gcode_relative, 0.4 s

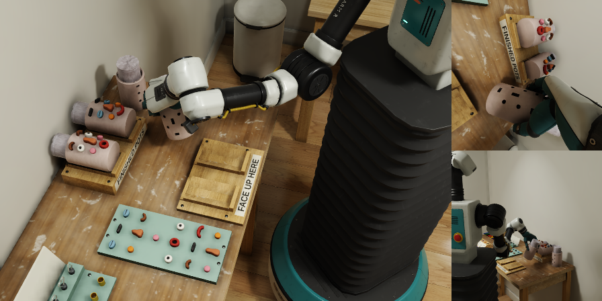R 499 -294 136, -49 -34 -80, 82 -49 -30, 69, tips 16 6 125, 21 90 126, 4 90 125, -12 88 122, -28 89 109. Base. Camera 857 549 1107, -32 -53 -78, -86 51 1

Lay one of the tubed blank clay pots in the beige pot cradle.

G91 G1 X19.7 Y28.1 Z4.6 A11.0 B-3.1 C11.2 S54.1
